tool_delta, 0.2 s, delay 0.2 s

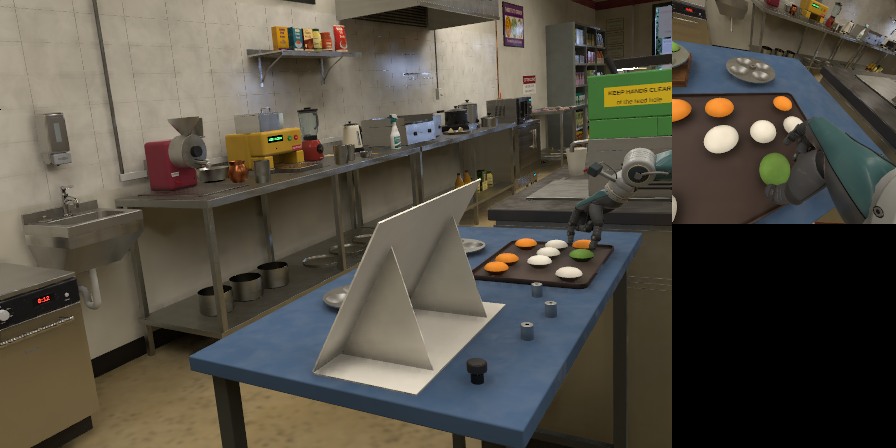R 572 384 1442, -30 95 -8, -27 0 96, 44, tips 15 6 125, 15 87 126, 6 44 74, -10 41 66, -21 39 60. Base. Camera 440, -2 20 98, 100 9 0

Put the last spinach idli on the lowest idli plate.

R490500528500500500499t500500500i500500500m500500500l500500500 B500500500
